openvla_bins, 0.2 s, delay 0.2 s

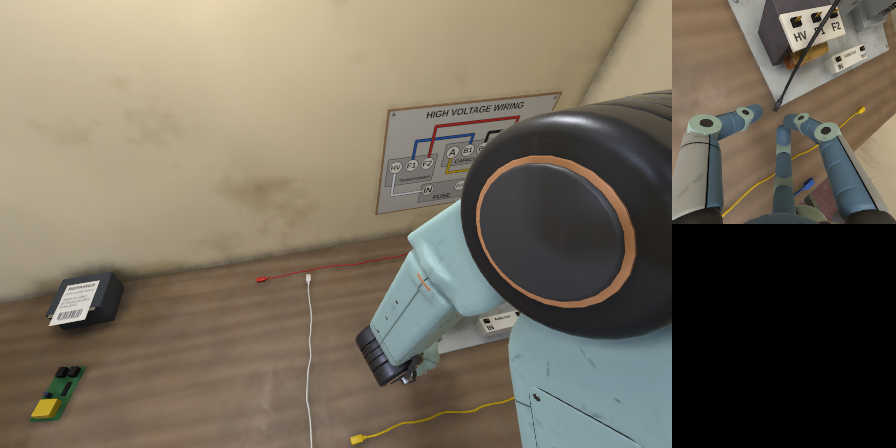R 185 258 653, 44 31 84, 76 37 -54, 19, tips 0 -36 146, 7 3 147, -7 4 147. Base. Head 3 44. Camera 744, 0 -72 -70

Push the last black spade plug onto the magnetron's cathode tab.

128 128 128 128 128 128 34 128 128 128 128 128 128 128 128 128 134 111 134 128 128
